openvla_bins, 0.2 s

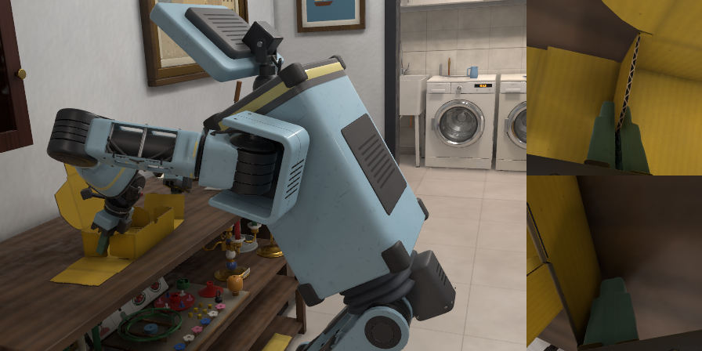R -280 114 1717, -7 97 -23, 26 24 94, 0. L -420 190 1430, -39 84 36, 31 -25 92, 2. Base. Camera 1344, -5 -97 -25

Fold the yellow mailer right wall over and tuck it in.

128 128 128 128 128 128 0 128 128 128 128 128 128 0 128 128 128
